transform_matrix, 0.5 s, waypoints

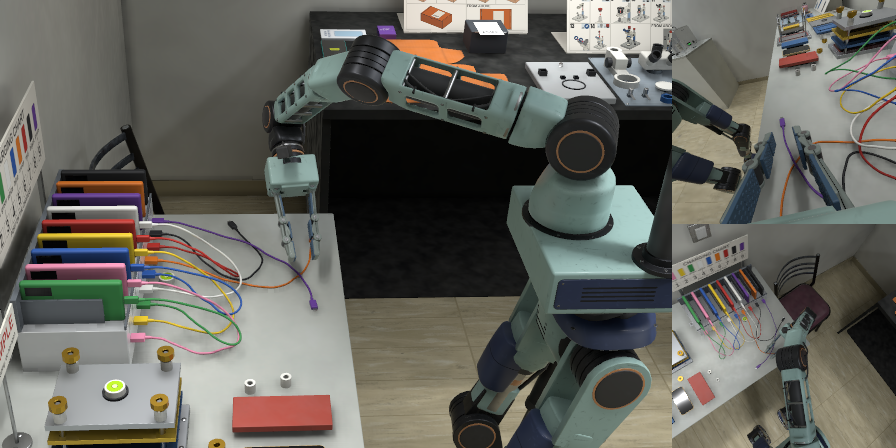R 461 -174 72, -12 80 -59, 99 16 1, 32. Base. Camera 532 1285 1041, -8 -84 -53, -100 7 4
matrix: -0.099 0.987 -0.124 0.461 0.584 0.159 0.796 -0.174 0.806 0.006 -0.592 0.072; gripper: 0.032
base: 0.000 0.000 0.000

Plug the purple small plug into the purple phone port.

matrix: -0.090 0.990 -0.111 0.452 0.598 0.143 0.789 -0.126 0.797 0.005 -0.605 0.058; gripper: 0.022
